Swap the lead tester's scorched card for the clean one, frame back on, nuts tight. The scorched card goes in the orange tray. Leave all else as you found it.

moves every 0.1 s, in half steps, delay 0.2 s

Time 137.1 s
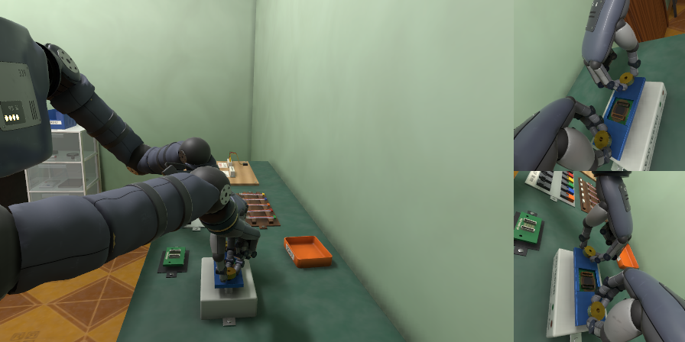C514 R490588403500600499525501597019t516530624i523564625m505564625r490541557l478541551e446532313 L486588433500600500408500539020t514471624i523436625m507435625r490459557l478459552e415561502

R502500500500400502500 L502500498502400502500
R502500500500396500500 L502500498502394502500e524518398
R500498500500410500500 L500500498502408500500
R500498502500448500500 L500500498502450500500
L500498500502484502500
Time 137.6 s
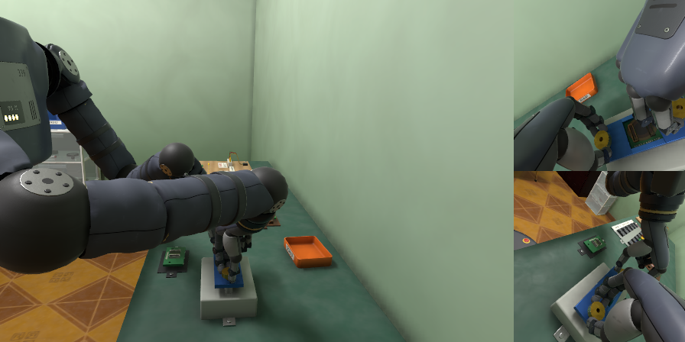C514 R490588403500600500441500580019t516530624i523564625m505564625r490543556l478542551e455530331 L486588432501600499412500452020t514471624i523436625m507435625r490457556l478458550e417568478

L500498500
hold
Lt504486496i499505499m499506498
Lt504484495m499507497
Rt498515495m501493497 Li499506498
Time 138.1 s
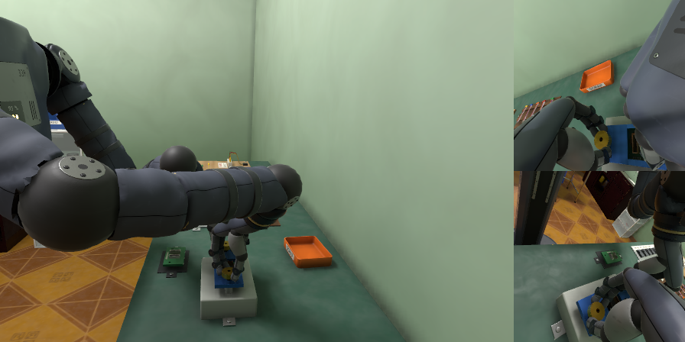C514 R490588403500600500430500571019t516529624i523563625m505564625r490543556l478542551e456530333 L486588432500600500420500440020t514471624i523436625m507435625r490457556l478458550e417569476

hold
Lm500506498
hold
hold
R500498502500504500500t500509498i500496499m500496499 L500500500500504500500t502490497i500503499m500504498
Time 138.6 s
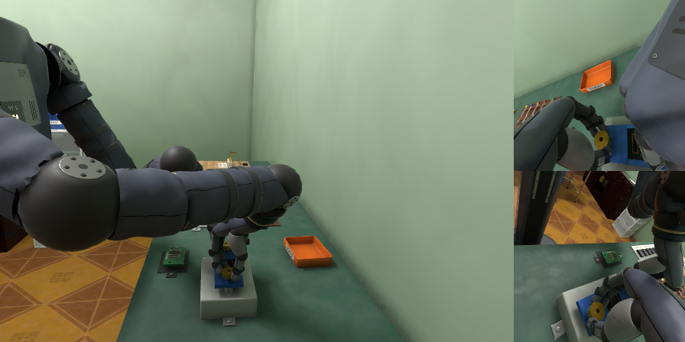C514 R490588403500600500430500571019t515529624i523563625m507564625r490543556l478542551e456530333 L486588432500600500420500440020t515471624i523436625m506436625r490457556l478458550e417569476

R500498502500514500500t500502500i500499500m500499500 L502500500500514500500t500498500i500501500m500501500
R500500502500550500500t500499500i500501500m500501500e483504453 L502500500502552502500t500501500i500499500m500499500
R500500500500588500500t500498500i499503500m500503500 L500500500502588502500t500502500i500497500m500497500e494482592
R500500498500600500500t500497500i500504500m500504500 L498500502500600500500t500502500i500496500m500496500
R500500500500596500500t500494500i500507500m500507500r500499501l500499501 L498502502500598500500t499505499i500493500m500493500r500501501l500501501
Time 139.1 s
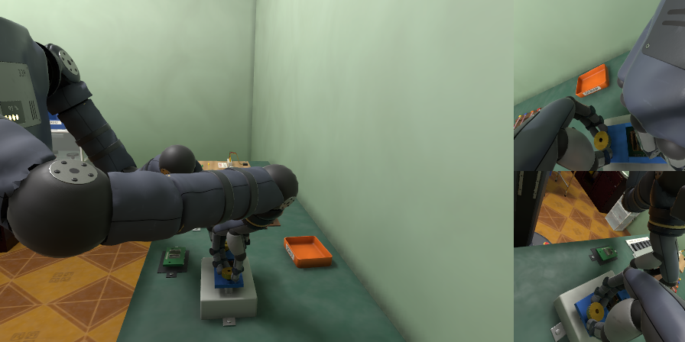C514 R490588403500600500451500587023t514527624i524564625m507566626r490543556l478542551e452531324 L487588432500600500407500463023t516473624i523435625m506435625r490457556l478458550e417567486

R498500502500590500500t501493500i500509500m500508500r500499502l501497503 L498502502500594502500t499508500i500493501m500493501r500501502l501503503
R498500500500586500500t501494500i500507500r500498506l500499504e471510463 L500500502500588502500t500506500i500494500m500494500r500502506l500501504
R498500500502582500500r500499504l501498504 L500500502500584502500r500501504l501501503
R498502500502582500500r500497504l501499506 L500502500500582500500t500501500r500501507l501500506
R500500500500584500500m499500500r500499505 L500502500500584500500r500501505l501501504
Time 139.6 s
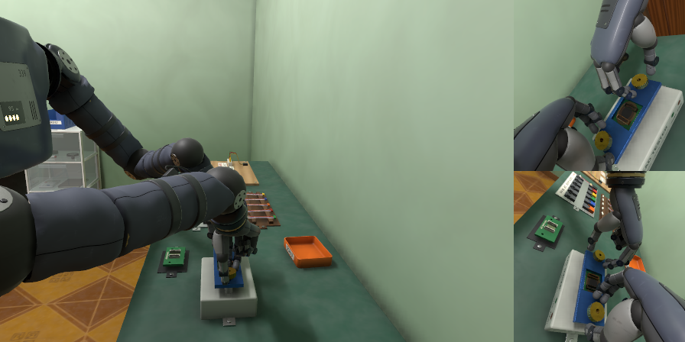C514 R490588403500600499534501594040t515520624i524575625m507575626r490541560l478540554e444533311 L487587433500600500411500547040t515481624i523426625m506426625r490459560l478460554e417556507

R502498500500588500500l500500503 L500502502500588502500r500501504l500500504
R502500500500596500500r500501503 L499502504500596502500
R502502500498604500500l500500501 L500500502498604502500r500500501l500500501
R502500502498608500500 L502498498498608502500
R502500500498610500500e509544597 L502500498500608502500
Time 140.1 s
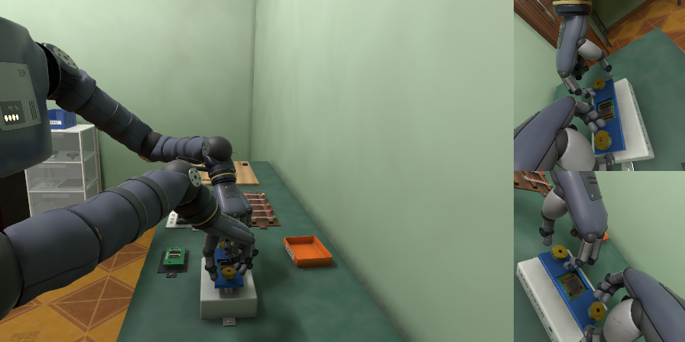C514 R490588403500600501592500538041t515519624i524575625m506575626r490540565l479539559e440545319 L487588433501600501475499597041t515481624i523425625m506425625r490460566l478461559e428546510

R500502500498610500500 L500500500500610502500
R500500500498592500500 L500498500500592500500
R496500501498550502500 L500496498500550500500
R496500499498516502500
L498500500500502500500
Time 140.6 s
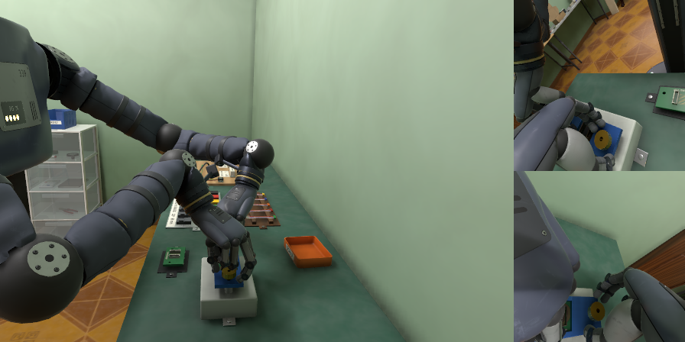C514 R490587403501600501587500450041t515519624i524575625m506575626r490540566l479539560e441554341 L487588433500600500561500579041t515481624i523425625m506425625r490460566l478461560e442539495

hold
hold
hold
hold
R500500500
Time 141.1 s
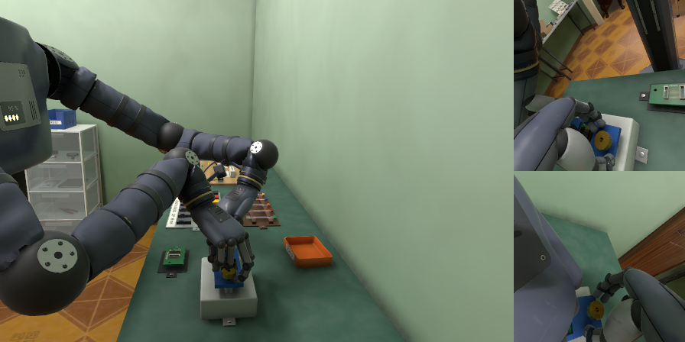C514 R490588403500600500585500448041t515519624i524575625m506575626r490540566l479539560e441554341 L487588433500600500563500577041t515481624i523425625m506425625r490460566l478461560e442539495

R502502498
hold
R500500500
hold
Rt500502500i500498500m500497500 Lt500498500i500501500m501501500
Rt500511500i500490500m500489500 Lt500489500i500510500m501510500
Rt500512500i500489500m500488500 Lt500488500i500511500m500511500
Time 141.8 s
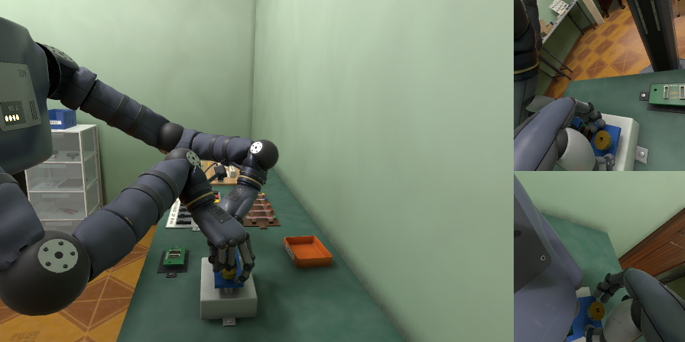C514 R490588403500600500585500448041t515519624i524575625m506575626r490540566l479539560e441554341 L487588433500600500563500577041t515481624i523426625m506425625r490460566l478461560e442539495

R500500500500498500500t500502500i500498500m500499499 L500500500500498500500t500493500i500507500m500507500
Rt500506499i500498500m500497499r500500499l500500499 Lt500496499i500501500m500501500r500500499
R498498500500496500500t501511497i499495499m500494498r500500497l501500497 L500500500500496500500t501491498i500503499m500502499r500500497l501500498
R500498500500492500500t501517495i499491498m500490497 L500500500500492500500t501485495i499506498m499506497
R500500498500460500500r500500497l501501497e503484458 L500500500500460500500r500500497l501500497
